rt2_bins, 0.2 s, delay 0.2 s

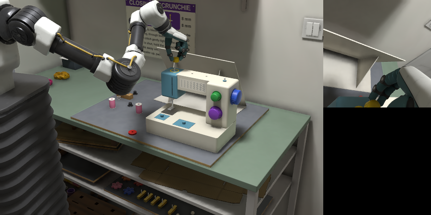R 460 -519 1114, 0 0 -100, 72 -70 0, 18, tips 15 30 124, 24 63 125, 6 63 125, -10 43 56, -22 41 51. Base. Camera -932 -972 1570, 85 32 -42, 34 -94 -2

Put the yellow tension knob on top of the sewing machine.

0 127 127 128 128 128 128 246 128 128 128 128 128 128 128 128 128 128 128 128 128 128 128 128 128 128
